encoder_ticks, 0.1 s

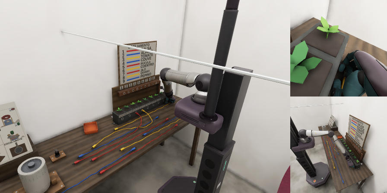R joints 10 98 -42 55 25 9 73, 615 -393 5, 30 1 -95, 1 -100 0, 11, tips 17 28 106, 17 65 108, 6 43 74, -10 40 66, -21 39 60. Torso joints 830. Base. Camera -372 907 834, 65 -63 -43, -69 -72 3
2167,3159,1573,2670,2336,2155,2882,11,17,28,106,17,65,108,6,43,74,-10,40,66,-21,39,60,830,0,0,2048

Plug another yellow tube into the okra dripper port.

2170,3165,1581,2684,2337,2132,2880,11,17,29,106,17,65,108,6,44,74,-10,40,66,-21,39,60,830,0,0,2048
